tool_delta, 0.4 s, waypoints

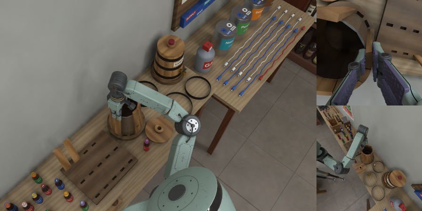R -116 1307 703, -5 100 -7, -46 -8 -88, 10. Base. Camera 1496, 5 86 50, 100 -6 0

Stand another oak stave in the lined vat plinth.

R500500500500501501517 B500500500
